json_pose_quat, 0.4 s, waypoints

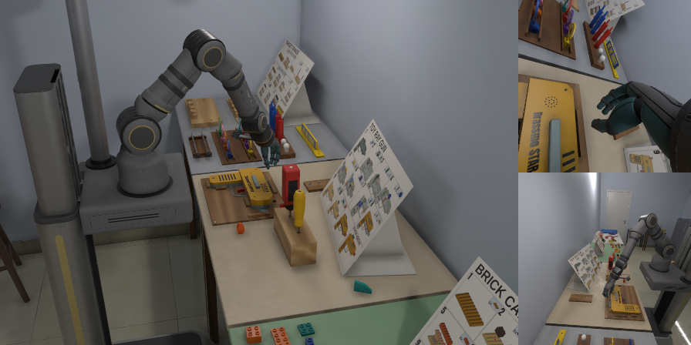R 462 229 90, 2 -1 -100, 71 71 1, 18, tips 12 24 104, 20 55 105, 5 54 105. Base. Camera 91 -1343 901, 18 87 -46, 98 -21 -1
{"arm": {"position": [0.462, 0.229, 0.090], "rotation": [0.013, 0.382, 0.924, 0.000], "gripper": 0.018, "thumb": [0.012, 0.024, 0.104], "index": [0.020, 0.055, 0.105], "middle": [0.005, 0.054, 0.105]}, "base": [0.000, 0.000, 0.000]}

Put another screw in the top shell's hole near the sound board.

{"arm": {"position": [0.623, 0.192, 0.059], "rotation": [0.001, 0.382, 0.924, -0.001], "thumb": [0.013, 0.024, 0.104], "middle": [0.005, 0.055, 0.105]}}
